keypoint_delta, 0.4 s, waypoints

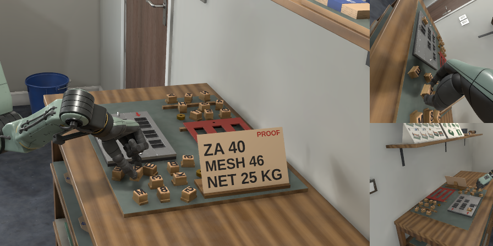R -88 752 1382, 49 87 -9, 25 -4 97, 12, tips 20 34 148, 21 77 150, 8 53 80, -13 49 72. Base. Camera 819, 2 41 91, 100 -5 0

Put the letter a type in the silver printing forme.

R500484597489499484492500457t501507498i501493498m500501496r500501496 B500500500
